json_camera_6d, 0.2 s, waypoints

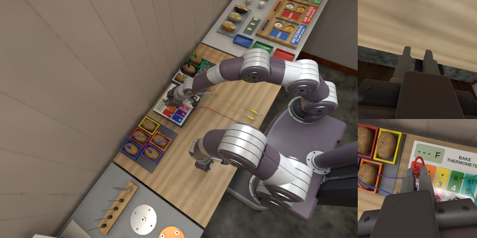R -56 -85 986, -48 23 85, 18 -92 35, 11. L 140 212 875, 29 45 84, 46 -84 29, 25. Base. Camera 1017, -12 -38 -92
{"right": {"position": [-0.056, -0.085, 0.986], "rotation": [-0.860, -0.319, -0.398, 0.177, -0.919, 0.353], "gripper": 0.011}, "left": {"position": [0.140, 0.212, 0.875], "rotation": [-0.837, -0.302, 0.455, 0.460, -0.840, 0.289], "gripper": 0.025}, "base": [0.000, 0.000, 0.000]}

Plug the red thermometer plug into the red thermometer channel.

{"right": {"position": [-0.071, -0.068, 1.012], "rotation": [-0.788, -0.325, -0.523, 0.152, -0.926, 0.346], "gripper": 0.000}, "left": {"position": [0.140, 0.213, 0.875], "rotation": [-0.837, -0.302, 0.456, 0.460, -0.840, 0.289], "gripper": 0.025}, "base": [0.000, 0.000, 0.000]}
